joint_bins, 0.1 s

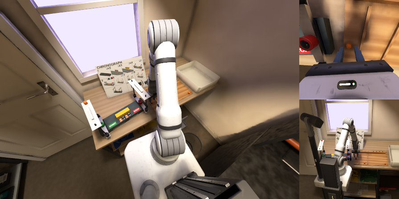R joints 14 36 126 0 17 -31, 463 -101 60, 0 0 -100, 29 -96 0, 33. Torso joints 554. Base. Head -23 54. Camera -9 121 776, 54 -23 -81, -39 -92 0

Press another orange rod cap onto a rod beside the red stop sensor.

128 131 128 128 125 128 77 128 128 128 128 128 128
